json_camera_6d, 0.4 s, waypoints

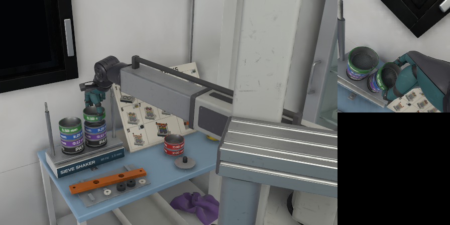R -274 -2 1370, -2 89 45, -55 -38 74, 75, tips 15 1 122, 24 92 122, 6 89 123, -8 29 65, -17 31 56. Base. Camera 814, 2 -89 -45
{"arm": {"position": [-0.274, -0.002, 1.370], "rotation": [-0.833, 0.236, -0.501, -0.554, -0.380, 0.741], "gripper": 0.075, "thumb": [0.015, 0.001, 0.122], "index": [0.024, 0.092, 0.122], "middle": [0.006, 0.089, 0.123], "ring": [-0.008, 0.029, 0.065], "little": [-0.017, 0.031, 0.056]}, "base": [0.000, 0.000, 0.000]}

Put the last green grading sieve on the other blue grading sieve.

{"arm": {"position": [-0.278, 0.003, 1.380], "rotation": [-0.833, 0.236, -0.501, -0.553, -0.386, 0.738], "gripper": 0.061, "thumb": [0.016, 0.022, 0.121], "index": [0.023, 0.082, 0.124], "middle": [0.006, 0.083, 0.123], "ring": [-0.009, 0.029, 0.062], "little": [-0.017, 0.030, 0.058]}, "base": [0.000, 0.000, -0.001]}
